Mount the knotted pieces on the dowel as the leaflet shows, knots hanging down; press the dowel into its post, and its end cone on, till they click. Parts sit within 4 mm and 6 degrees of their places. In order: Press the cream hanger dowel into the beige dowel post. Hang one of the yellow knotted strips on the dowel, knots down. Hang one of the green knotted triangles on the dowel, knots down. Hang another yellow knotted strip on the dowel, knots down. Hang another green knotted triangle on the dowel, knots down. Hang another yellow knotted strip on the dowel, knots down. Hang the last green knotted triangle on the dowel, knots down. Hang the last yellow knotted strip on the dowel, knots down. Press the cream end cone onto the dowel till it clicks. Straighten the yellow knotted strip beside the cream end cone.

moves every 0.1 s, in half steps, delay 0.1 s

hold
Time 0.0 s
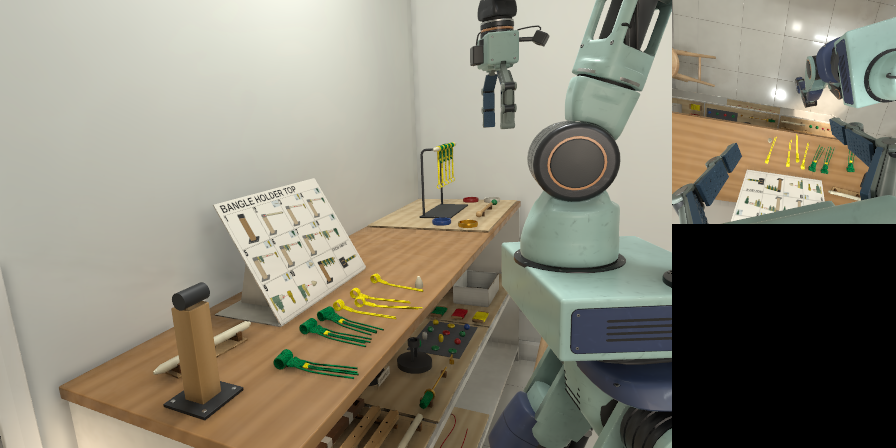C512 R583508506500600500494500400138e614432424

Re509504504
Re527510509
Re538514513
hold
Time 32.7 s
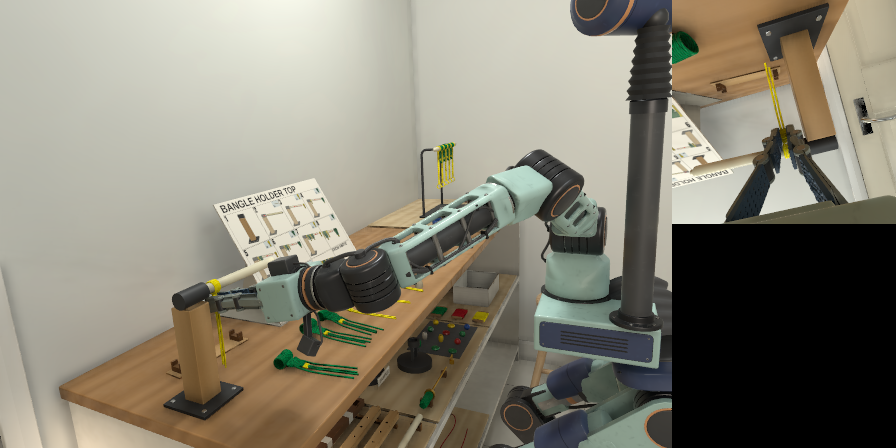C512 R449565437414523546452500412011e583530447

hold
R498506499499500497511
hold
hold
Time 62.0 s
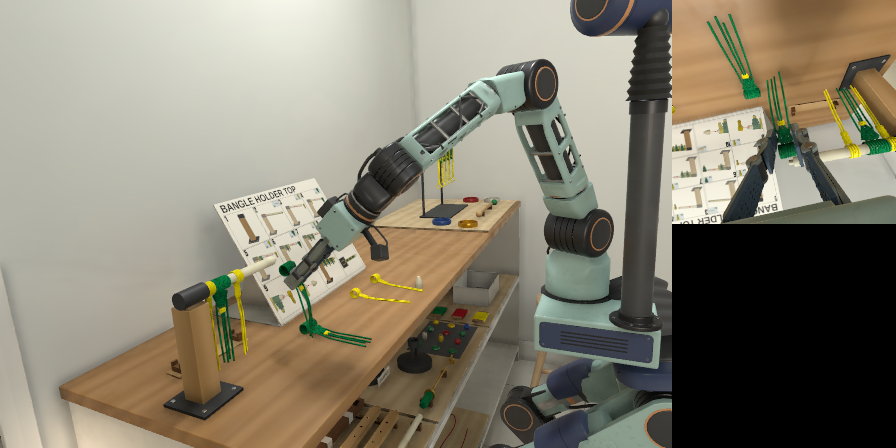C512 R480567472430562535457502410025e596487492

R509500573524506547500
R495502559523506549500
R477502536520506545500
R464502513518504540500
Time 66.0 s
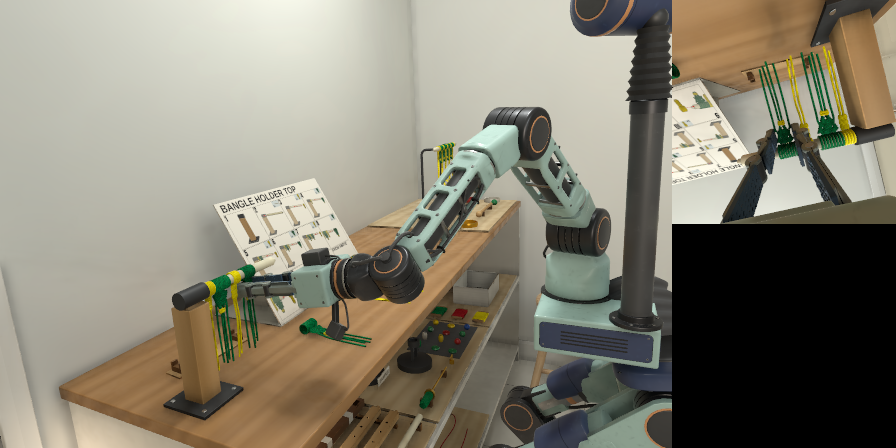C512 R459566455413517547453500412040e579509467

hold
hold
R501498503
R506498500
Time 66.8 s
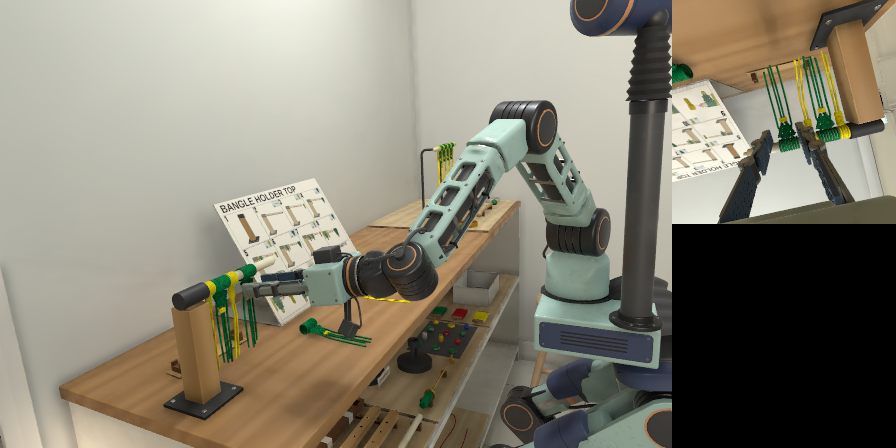C512 R470565452414521546453500411042e584504469

R568496545484500470500
R554506589477500456500
R549510611474500448500
R551510608474498448500
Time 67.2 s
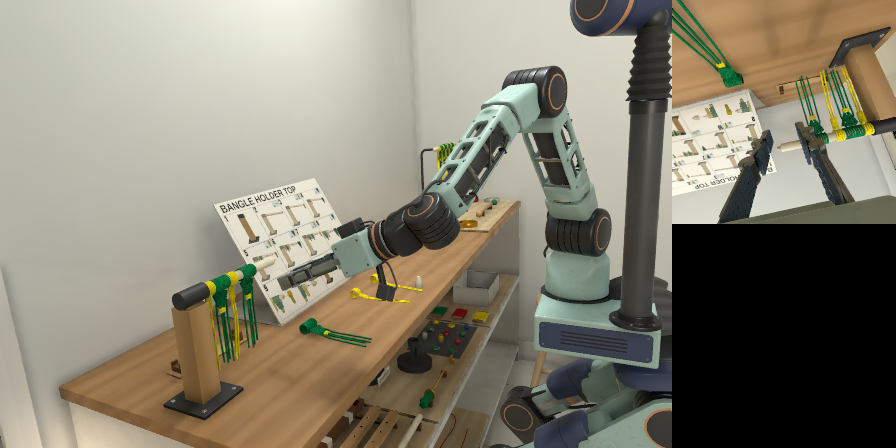C512 R481566467423549540454501411042e595489487

R551510606474498448500
R550508605474500448500
R550508605474500448500
R548508604473498450500
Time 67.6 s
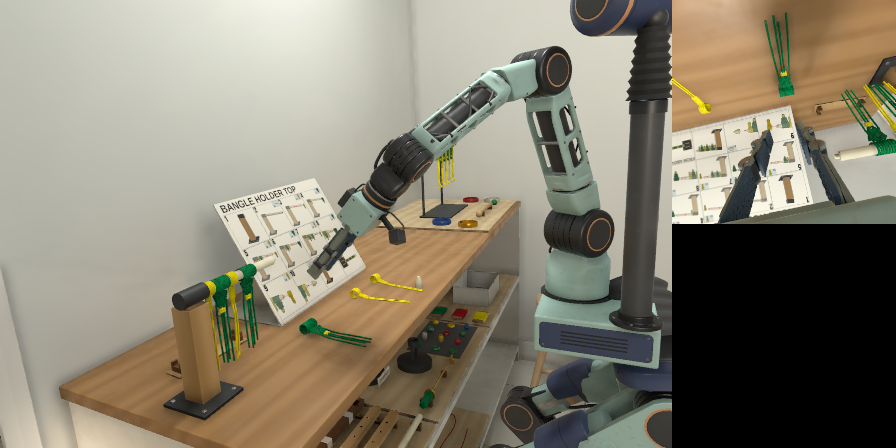C512 R494568493451583526456502410042e604481504

R550508605473498450500
R550508603473498450500
R550512605474498448500
R547524600475498451500
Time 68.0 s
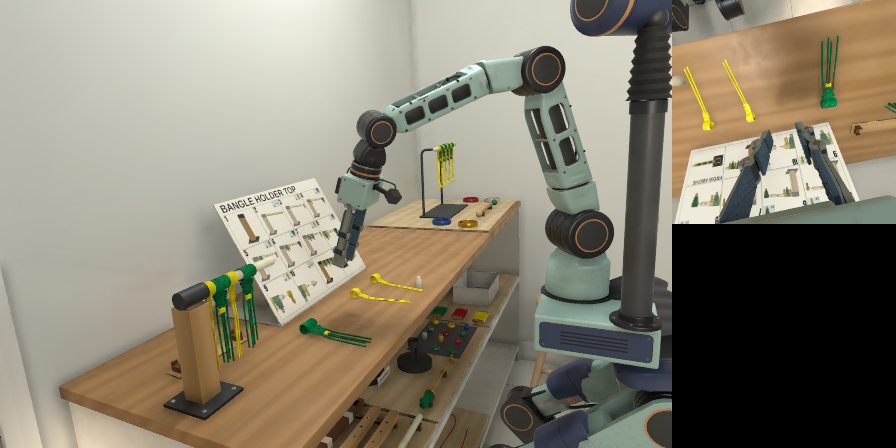C512 R503570512480597510458501409042e602481514

R535554577481498462500
R524578551488500476500
R513580525495500487500
R505560509
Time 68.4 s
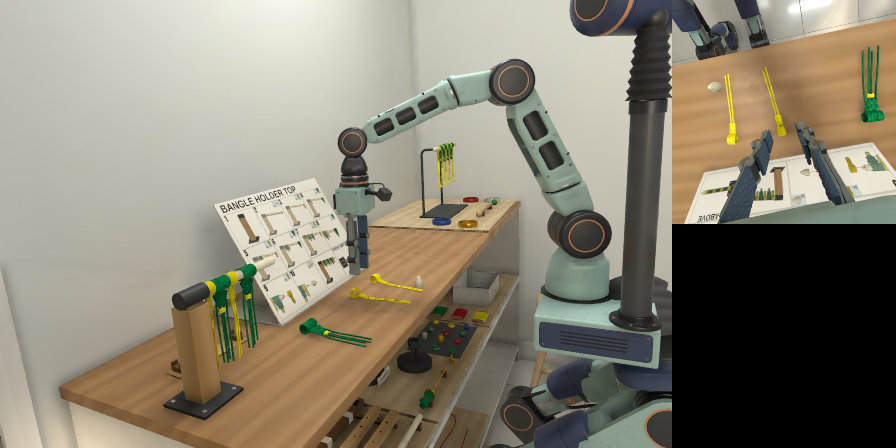C512 R509585524500600499459500409042e591486519

R501532503
hold
hold
hold
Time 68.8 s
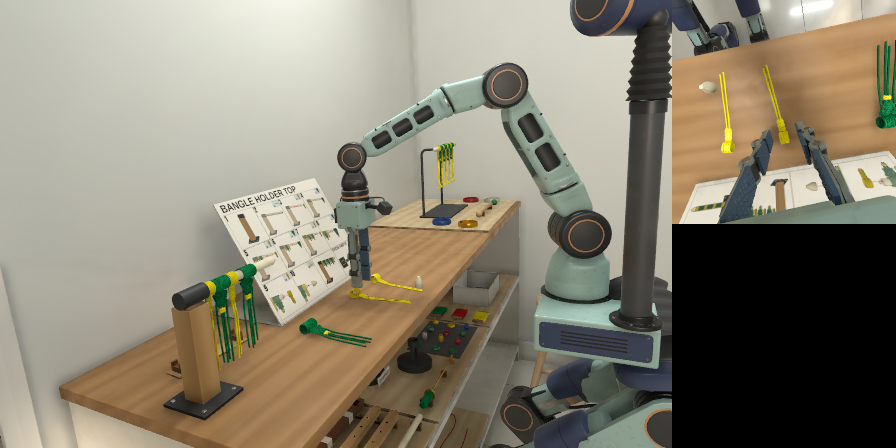C512 R509588524500600500459500409042e590486520

hold
R505514504500500500485
R511530509500502500500
R510538508
R504536502
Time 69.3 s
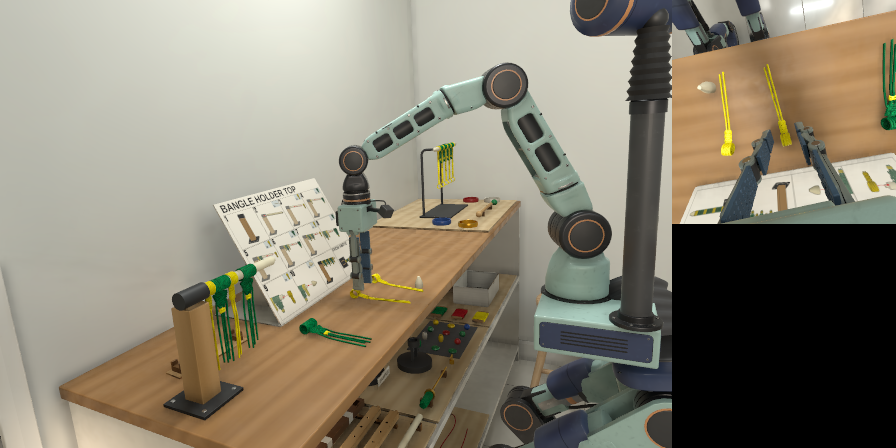C512 R510592526500600500458500409030e589487520

R502530501
R500522500
R500512500
hold
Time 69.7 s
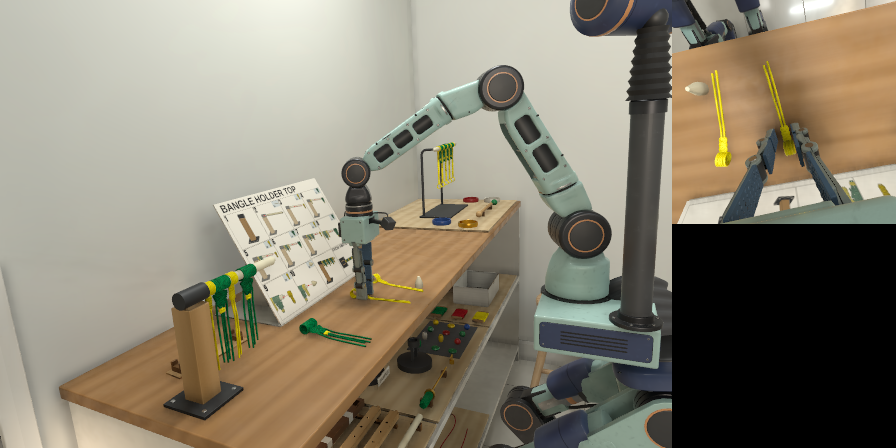C512 R510598526500600500458500409027e588488520

hold
R500500500500500500473
hold
hold
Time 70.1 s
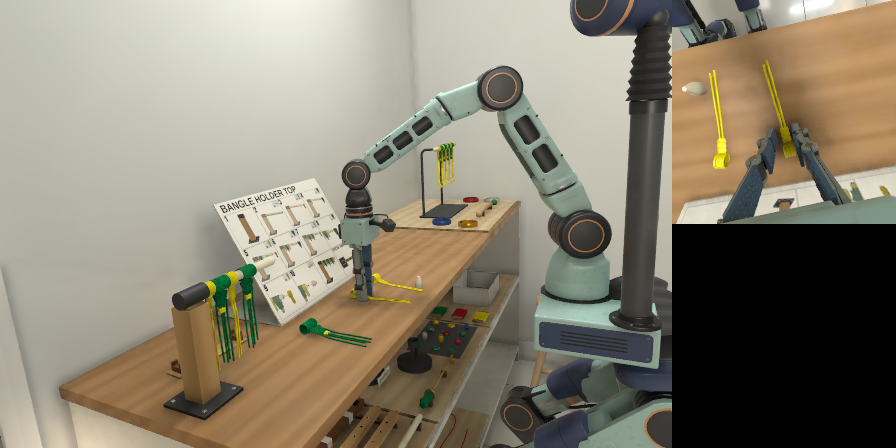C512 R510598526500600500458500409019e588488520

hold
hold
hold
R500494500
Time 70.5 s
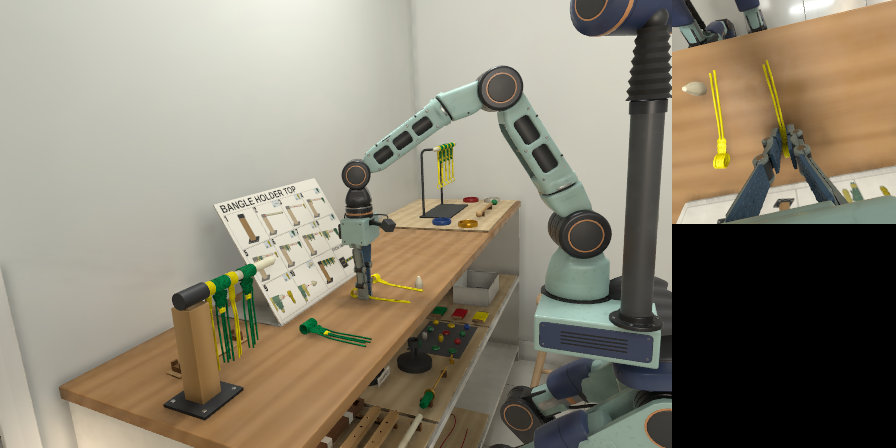C512 R510598526500600500458500409011e588488520

R498470499503500503500
R497442497504500510500
R491416490512500524500
R485404485521502539500
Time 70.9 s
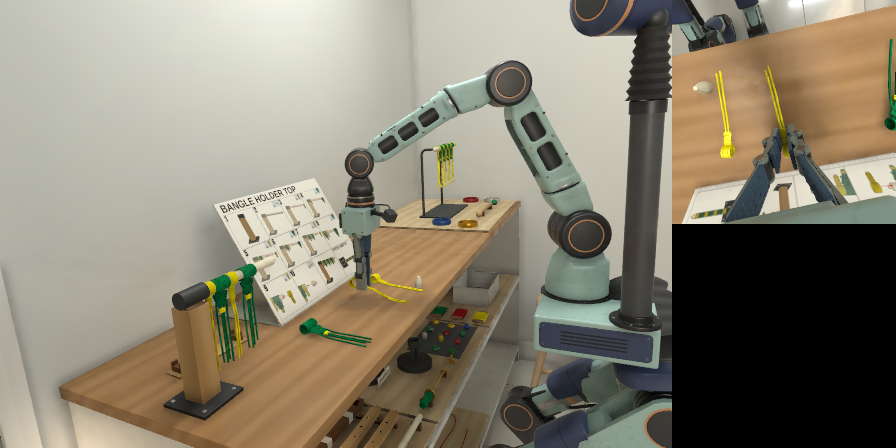C512 R509587525491600504458500409011e596484518

R478408476527502546500
R470420468526502548500
R459442457526504548500
R449462444525504549500
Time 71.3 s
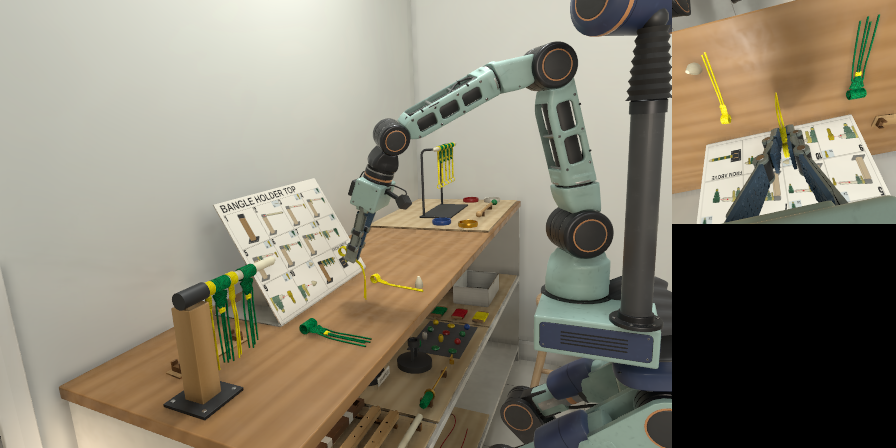C512 R502569517454585525455502411011e614478513

R441482432525502549500
R440494425524500547500
R435500423524500547500
R432498420525502549500
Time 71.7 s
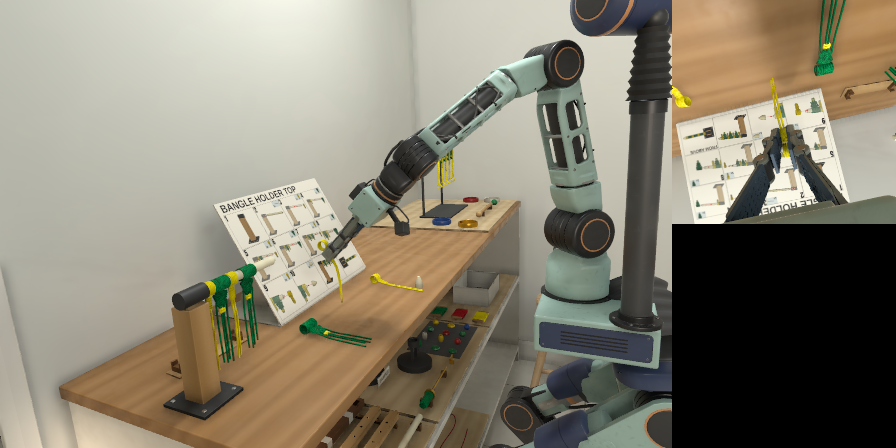C512 R490567503432563537454502411011e608480507

R430498417527502550500
R434496419525500549500
R446498428520500541500
R461500443514500530500
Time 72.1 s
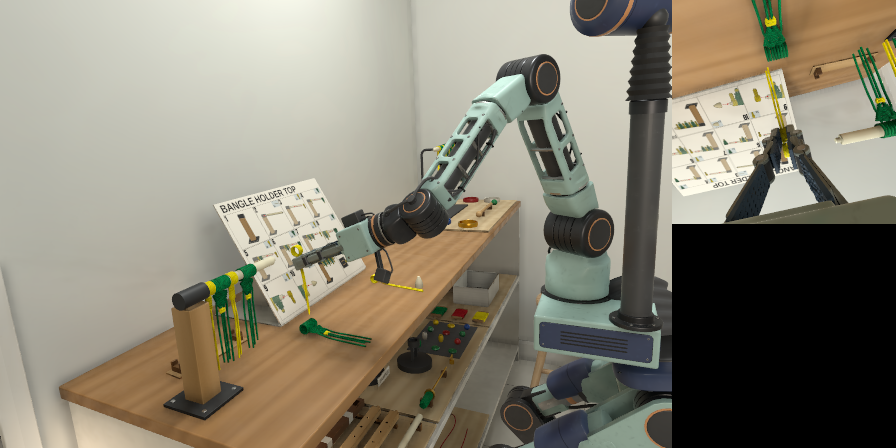C512 R476566484416528546452500412011e591489492

R479500467
R493500491502500505500
hold
hold
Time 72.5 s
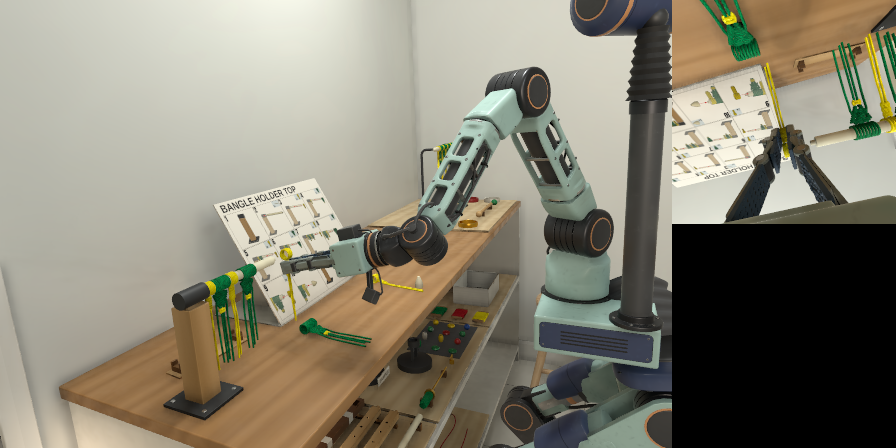C512 R474566481414523546453500412011e587492489

hold
hold
hold
hold
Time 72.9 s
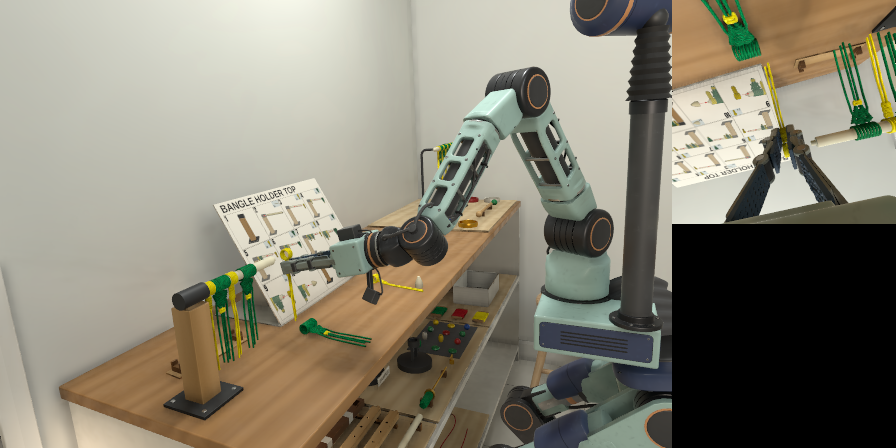C512 R474566482414523546452500412011e587492489

hold
hold
hold
R499500497
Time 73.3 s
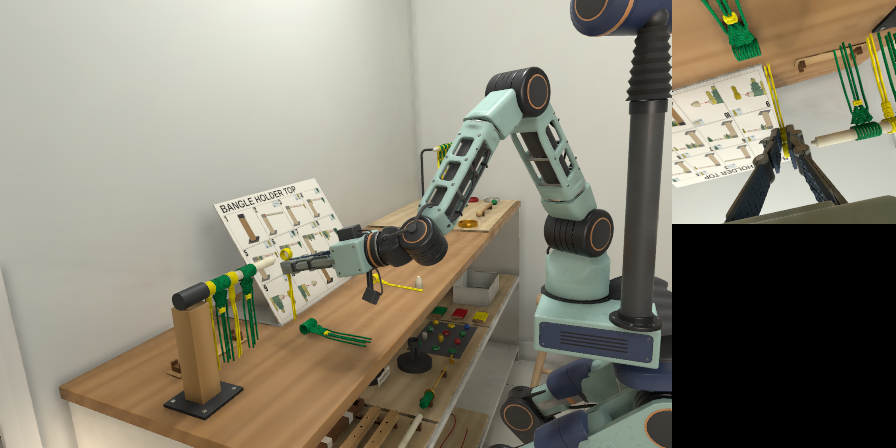C512 R474566482414523546452500412011e587492489

R488502482
R477502467
R476500464
R481500466
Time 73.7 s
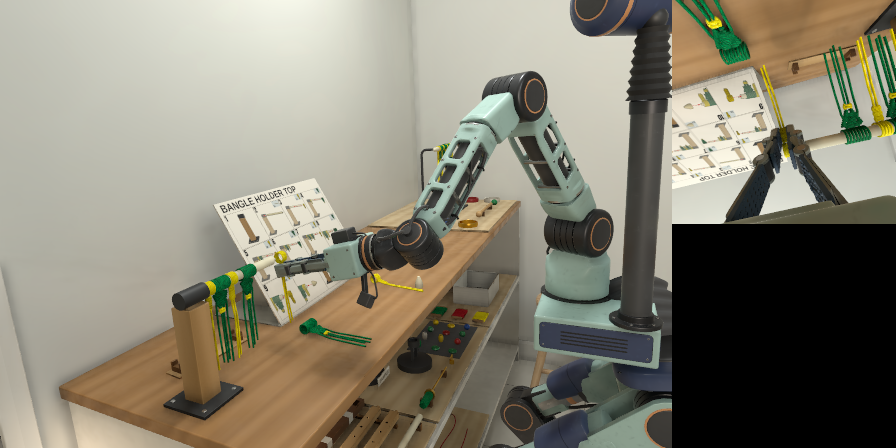C512 R471566476415524547452500412011e584495486

R484500470
R483500467
R479500461500498500500
R475502457
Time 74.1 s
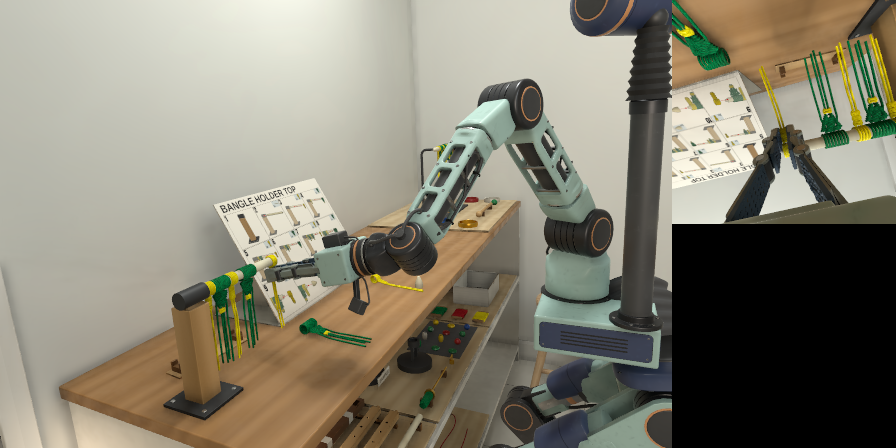C512 R467566469414523546452500412011e581498482

R477502460
R484502470
R488502478
R490502483
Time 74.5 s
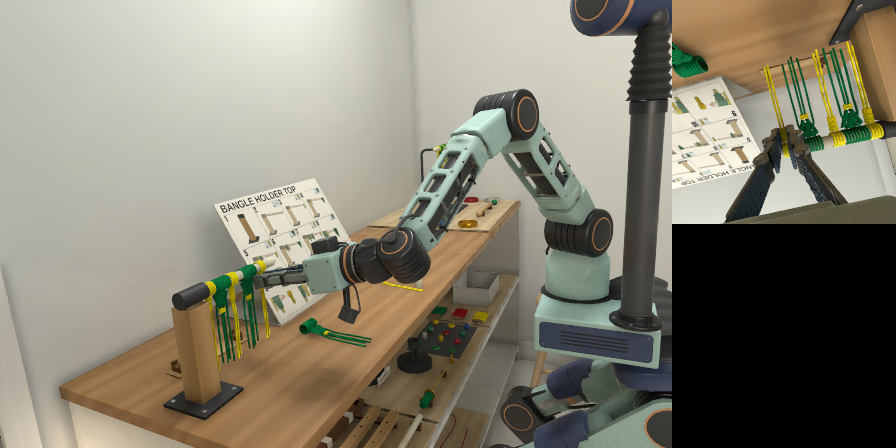C512 R463566461414523546453500412011e578503479

R493502491
hold
hold
hold
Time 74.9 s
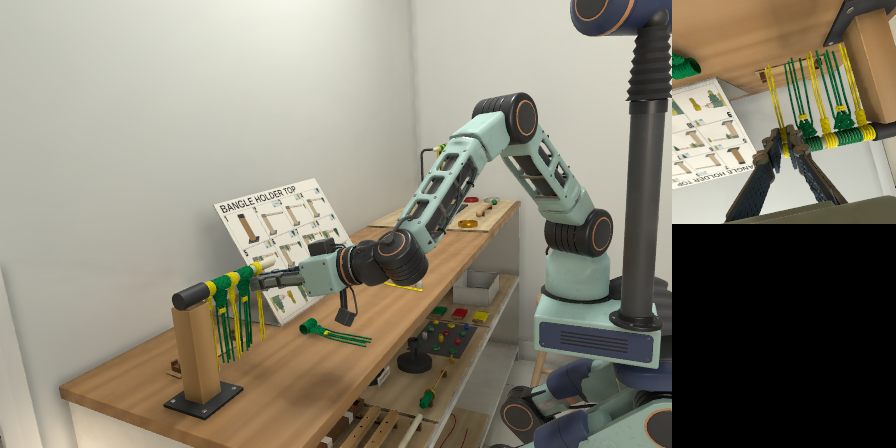C512 R462566460414523546453500412011e577503478

hold
hold
R499502502501500498511
hold
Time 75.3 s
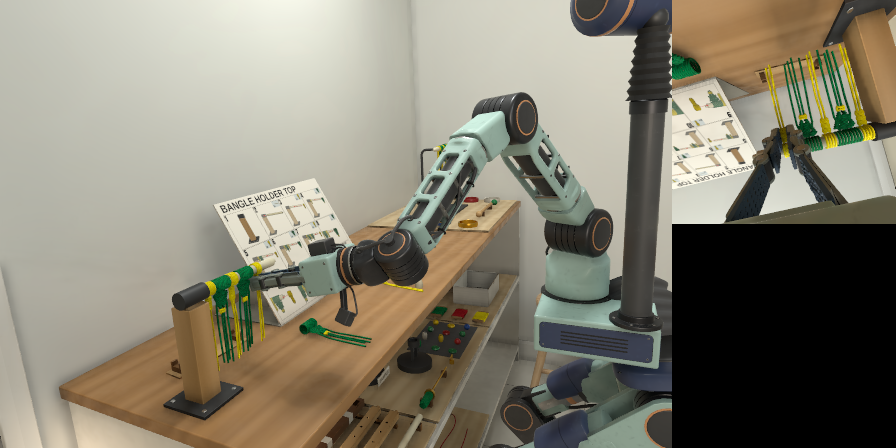C512 R462566460414523546453500412011e577503478

hold
hold
hold
R501500503
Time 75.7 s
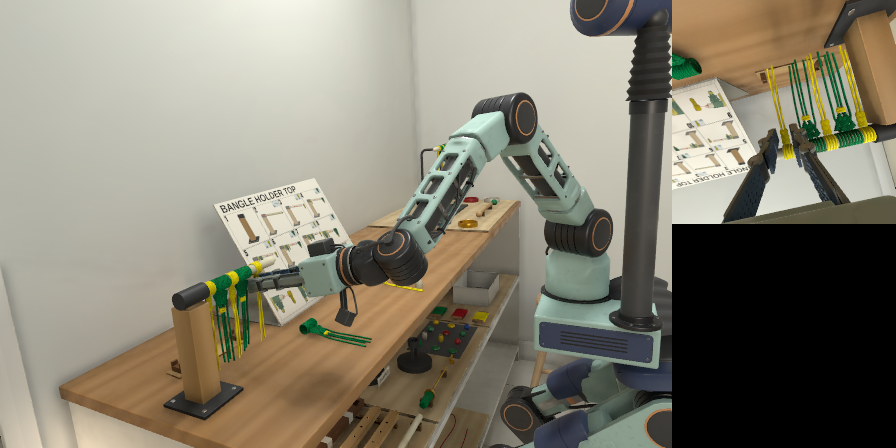C512 R462566461414524546453500412022e577503478

R511498500
R525492491
R543488479498500499500
R561486473496502494500
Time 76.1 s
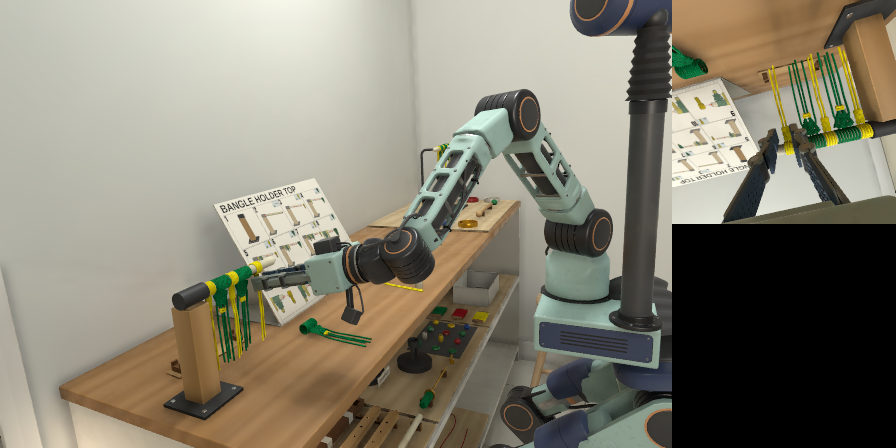C512 R468565459414524546453500412022e580501478

R561488489489504485500
R546498519480506470500
R531508545473508461500
R525512556469508455500
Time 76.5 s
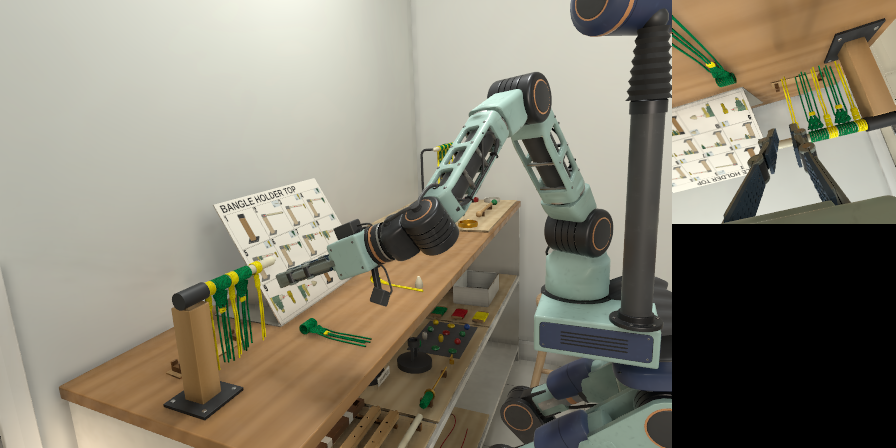C512 R478564462423545544450498414022e587493486

R521512554469506455500
R519508553468506457500
R521508554470508457500
R522510552471508455500
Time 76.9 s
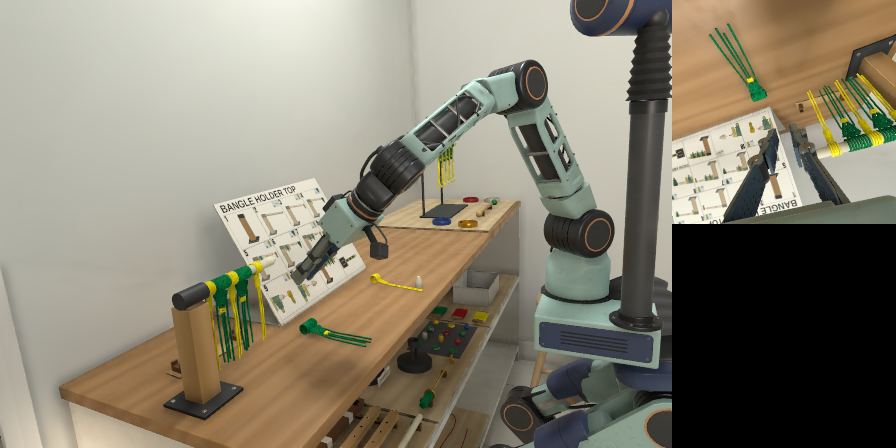C512 R483566473444576534444496417022e589488499

R521512554469508455500
R521510554468506457500
R521514554470506457500
R523522555469506455500
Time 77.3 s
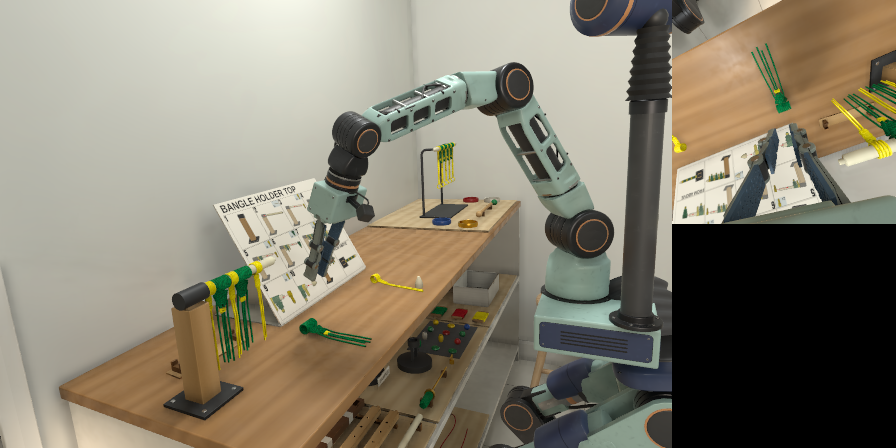C512 R487569485474595516440497420022e584490510

R521540550472506458500
R517566542477506467500
R511580526486504477500
R505572513
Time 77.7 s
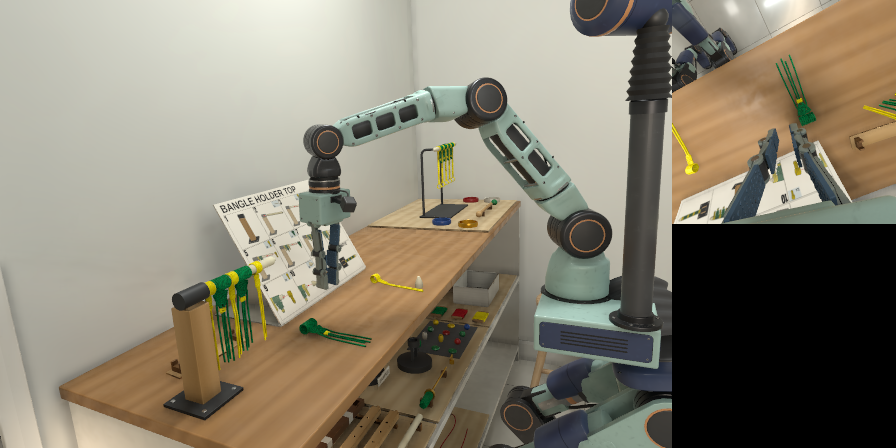C512 R491581493499600500436499423022e574496518

R503550503
R502522501
hold
hold
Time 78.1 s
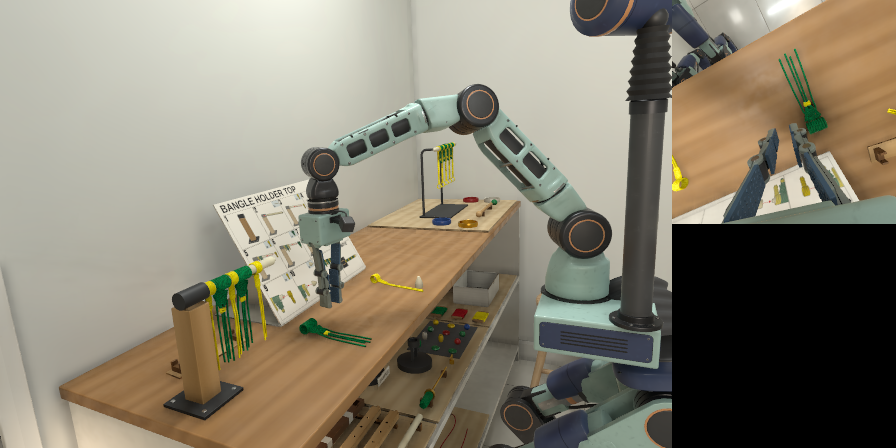C512 R491587494500600500436500423022e573497518

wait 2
R487496473500492500521
R474494448500482500500
R470496438501478498500
R473496450500482500500
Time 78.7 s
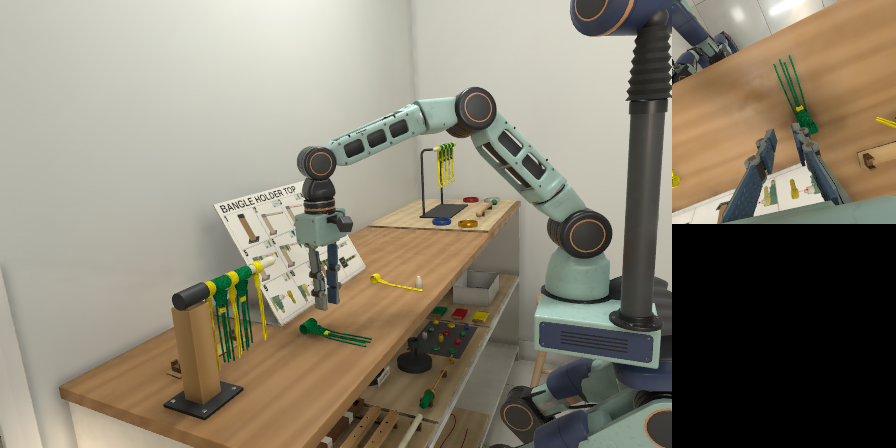C512 R488586486500600500443500418041e568502514

R484498470500490500500
hold
hold
hold
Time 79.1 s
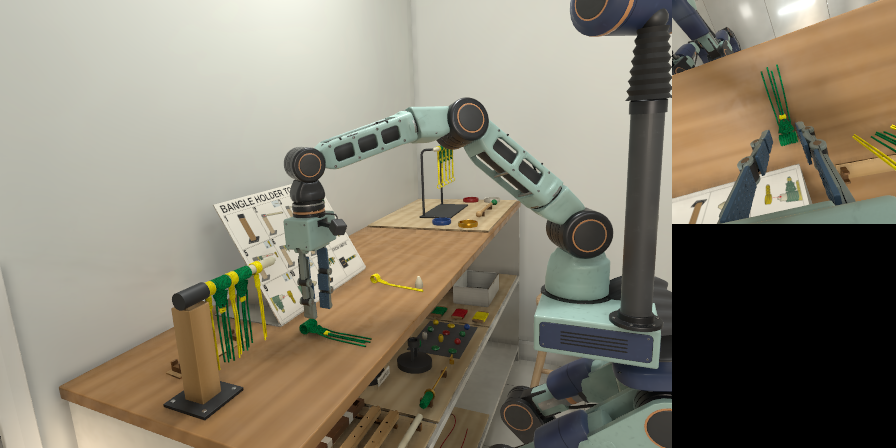C512 R485586481500600501449501414043e565504512

hold
hold
R500518500
R499534502
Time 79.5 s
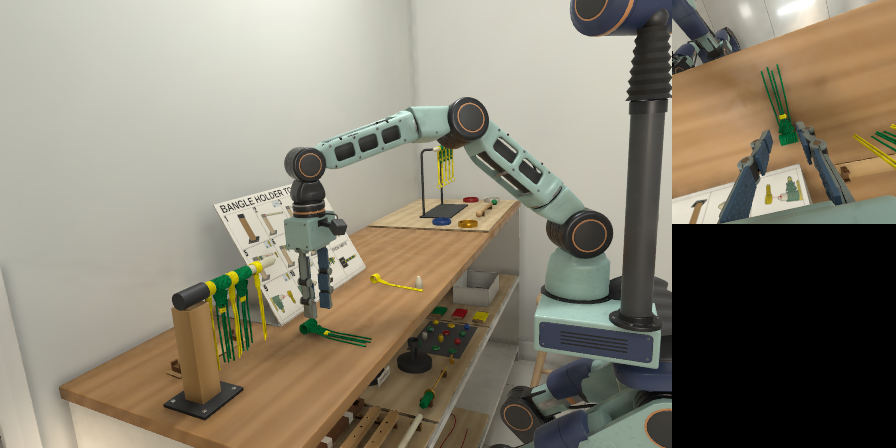C512 R485589481500600500448500414043e565504512

R499544502
R500540500
R500532500
R500524500
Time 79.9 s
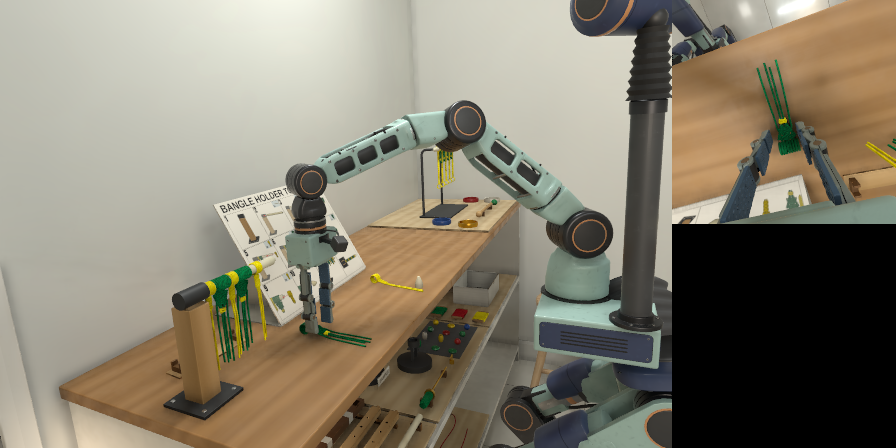C512 R485596481500600500448501414043e564506512

hold
hold
R500500500
hold
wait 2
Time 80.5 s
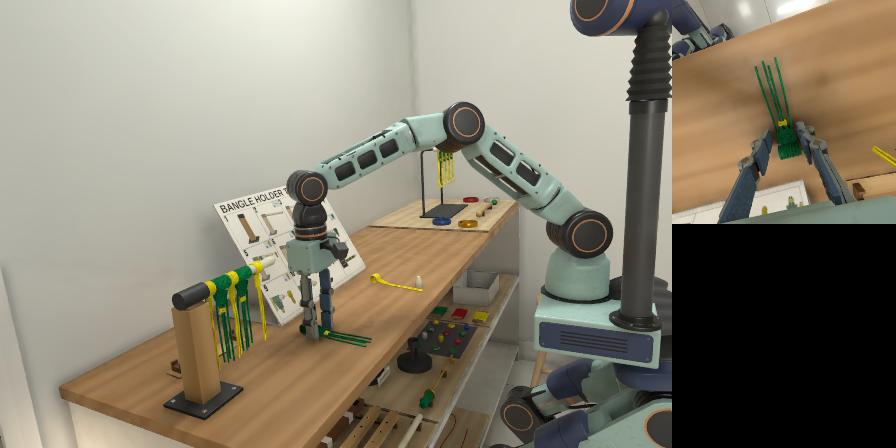C512 R485597481500600500448500414043e564506513

R500500500500500500460
R500500500500500500460
R500500500500500500460
R500500500500500500465
hold
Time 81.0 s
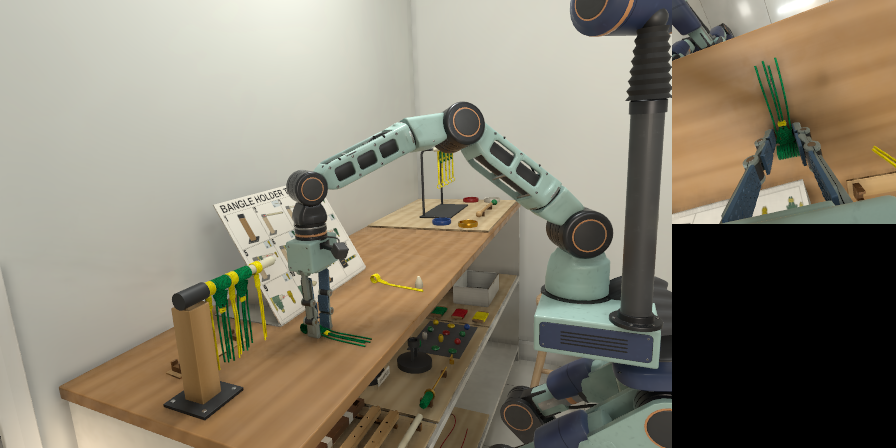C512 R485597481500600500448500414029e564506513

hold
R500484500499500502500
R500458500502500505500
R499430502509500515500e536464497
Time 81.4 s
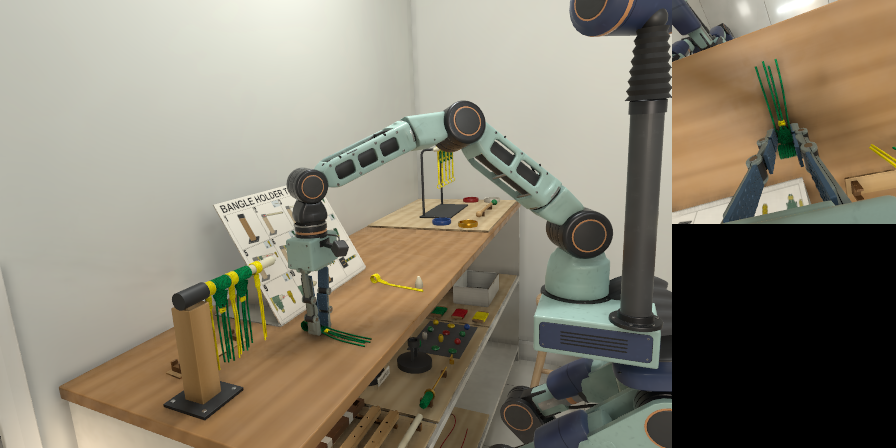C512 R485593481499600501448500414025e565504512

R495410502517498531500
R494406504525498543500
R497416503528498546500
R496434505528500546500
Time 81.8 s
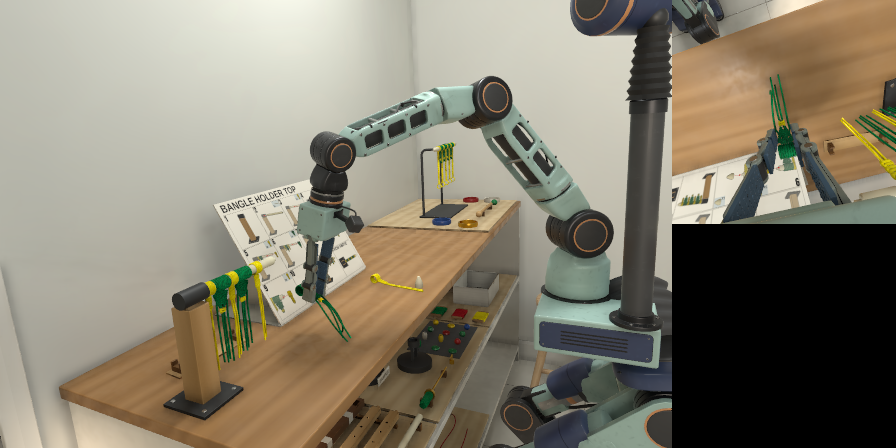C512 R484575482471594516450499414025e581491508

R495452507527500546500
R497468507527500546500
R499482508529498545500
R499490508529498545500
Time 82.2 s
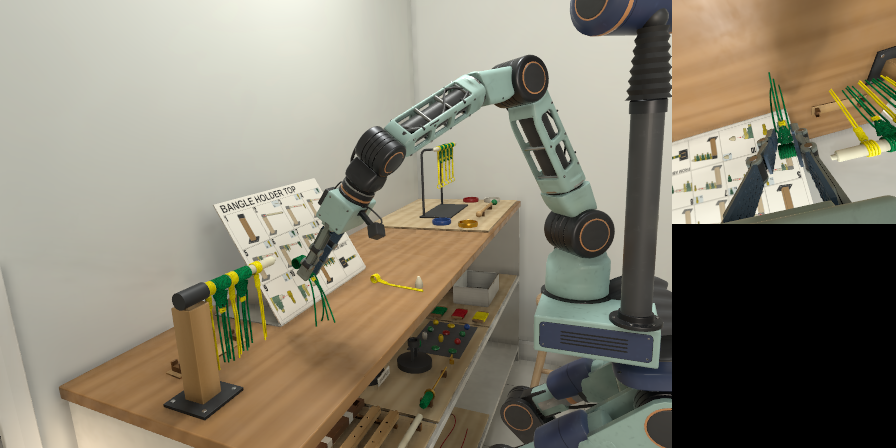C512 R483567484441574533451499413025e595485503

R499494508528500546500
R492498508528500546500
R482500506528498546500
R472502504525498545500
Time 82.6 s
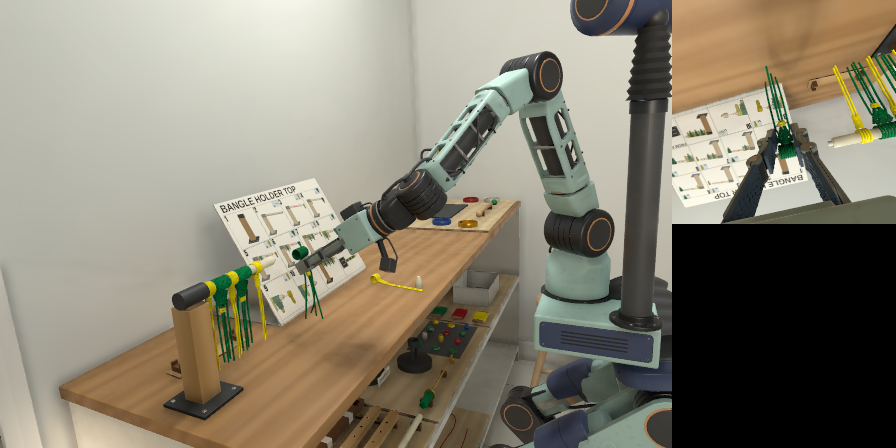C512 R481566485419538545452500412025e595486496

R463502500524498542500
R467502497517498531500
R484502498509498515500
hold
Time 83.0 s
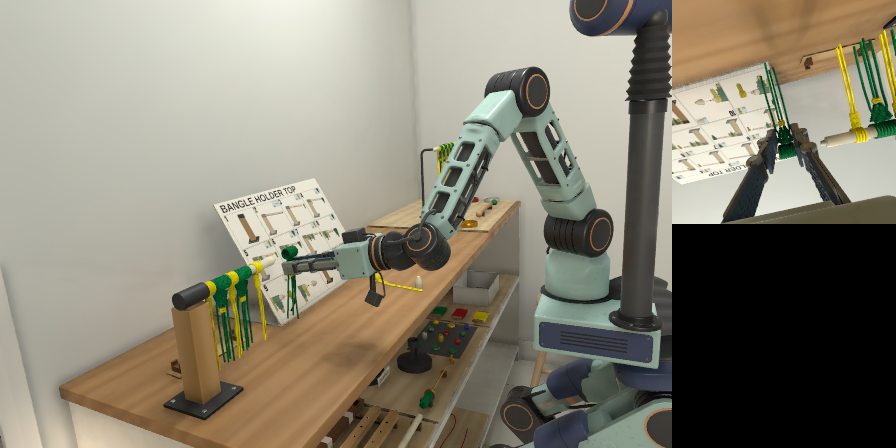C512 R476567485413518547453500412025e586492488

R501500503500500500500
R499500502
hold
hold
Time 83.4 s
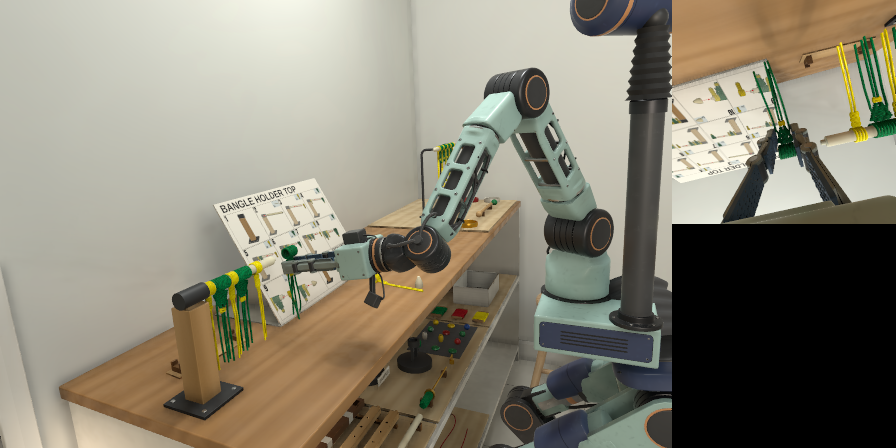C512 R476567485413517547453500412025e586492488

hold
hold
hold
hold
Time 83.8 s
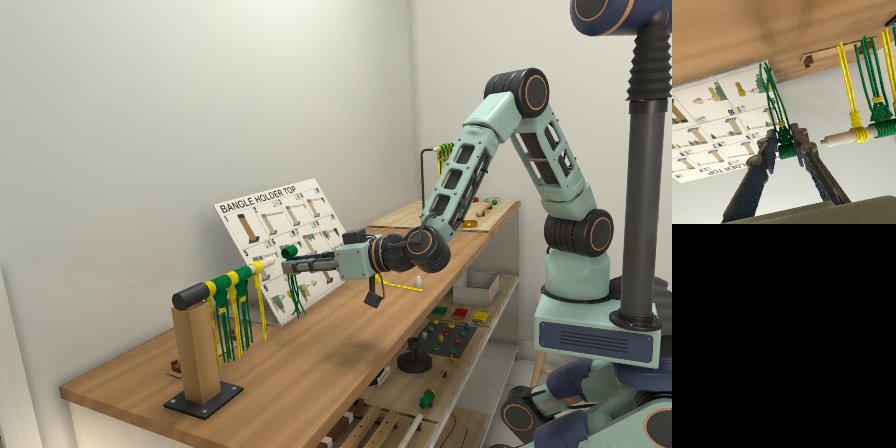C512 R476567485413518547453500412025e586492488

hold
R491500481
R482500464
R479500457
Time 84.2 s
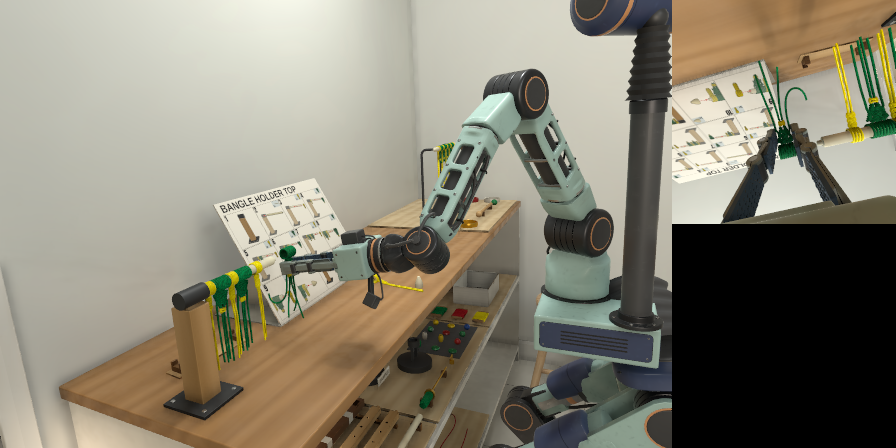C512 R474567481413518547452500412025e585494487

R481500462
R483500467
R485500472
R485502474
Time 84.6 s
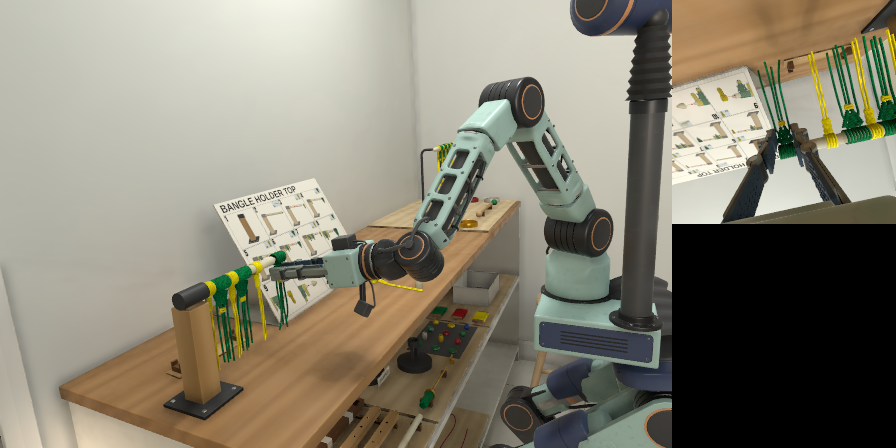C512 R470566474413518547452500412025e582497483

R485502474
R487502475
R486502477
R487502479
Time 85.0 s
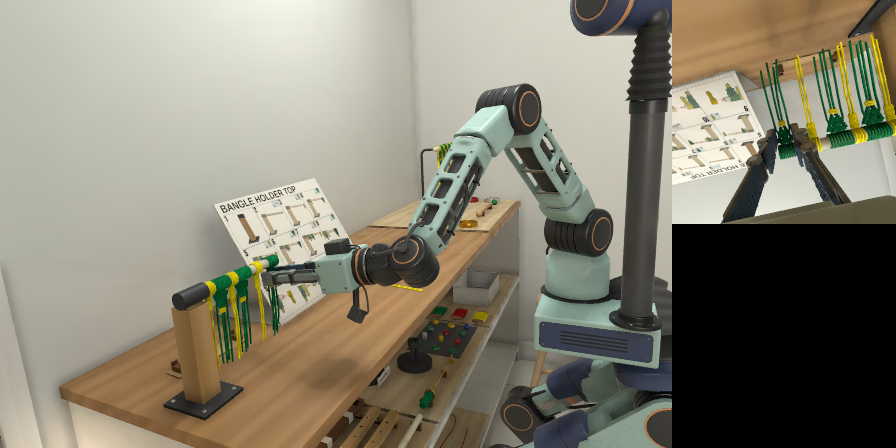C512 R467567469413517547452500412025e580500480

R490502483
hold
R497502497
hold
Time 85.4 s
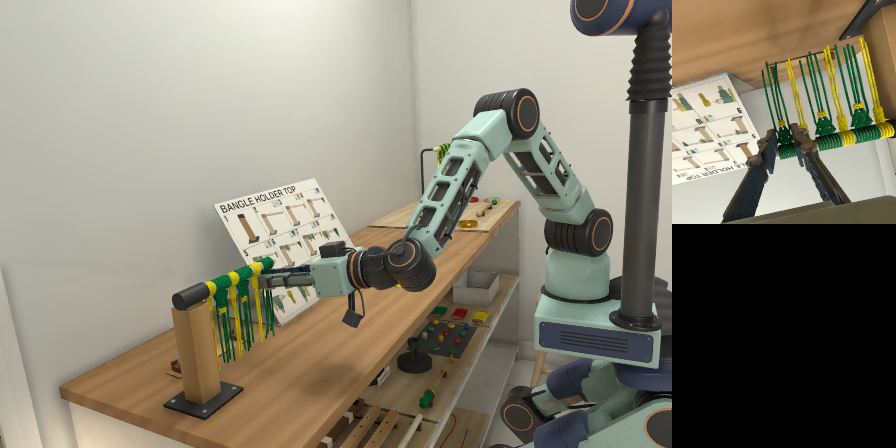C512 R466567466413517547453500412025e579502479

hold
hold
hold
R500500500500500500517
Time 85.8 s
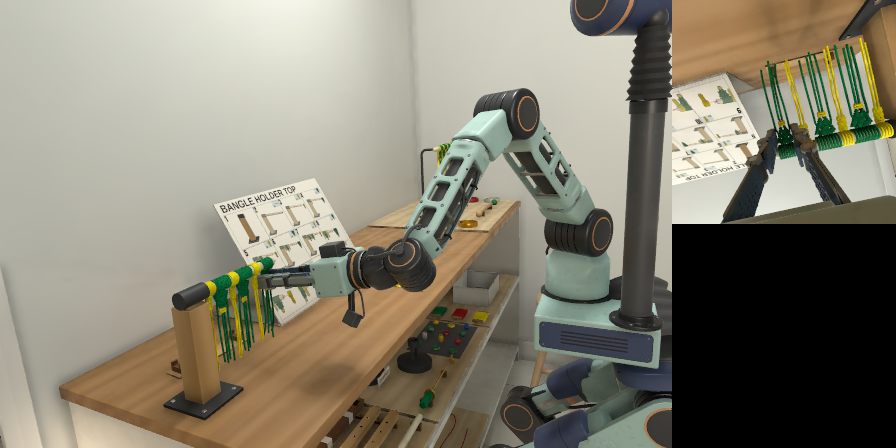C512 R466567466413517547453500412025e579502479

hold
hold
hold
hold
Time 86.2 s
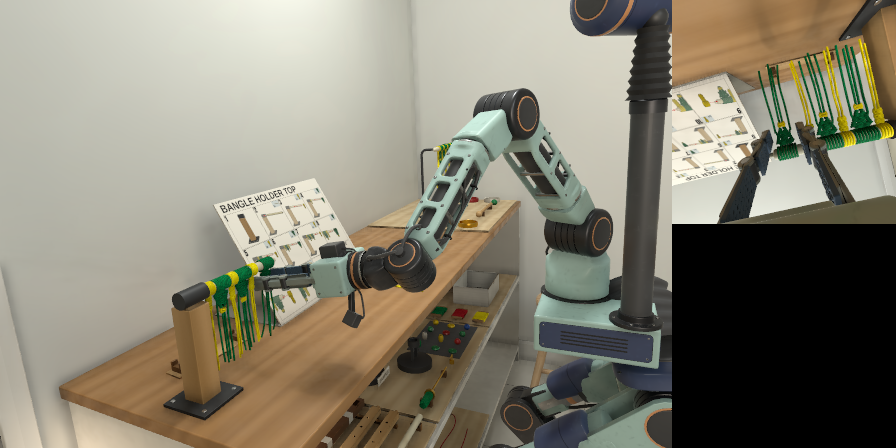C512 R466567466413517547453500412042e579502479

R500500500
hold
R501500503
R509498499
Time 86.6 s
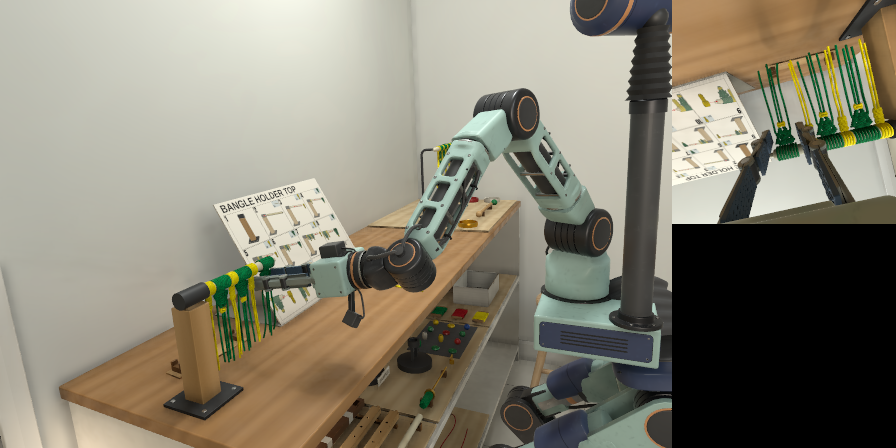C512 R466567466413517547453500412042e579501479

R525494491
R545492480499500497500
R566490477498502495500
R576490499492502488500
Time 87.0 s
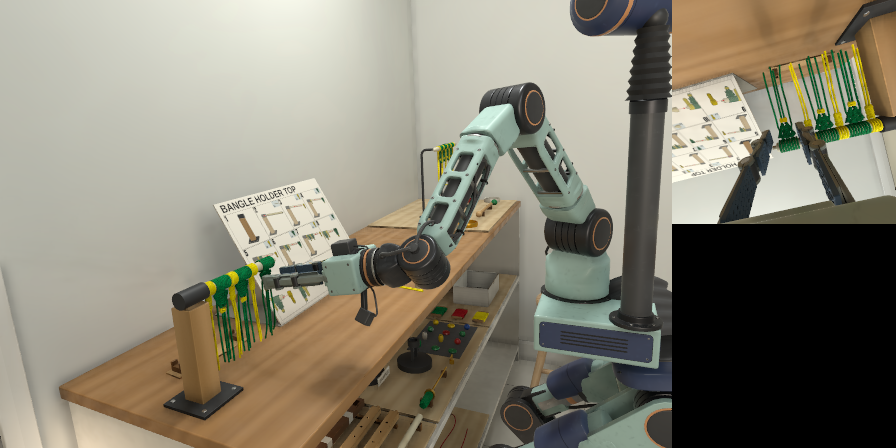C512 R477565463414520546453500412042e584498480

R568498550482504475500
R556504595474506463500
R554508611472506458500
R556508610471506455500
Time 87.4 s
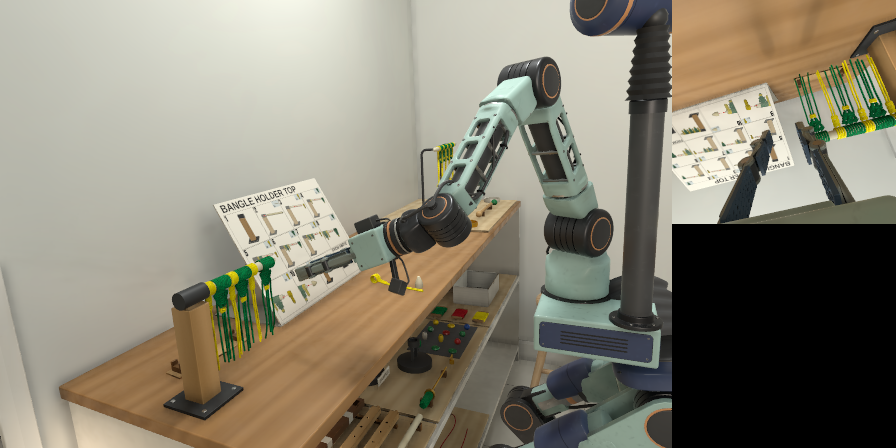C512 R488566479422545544450498413042e598485496

R554508609471508455500
R553506607472508458500
R552506608472506458500
R552506608472506458500
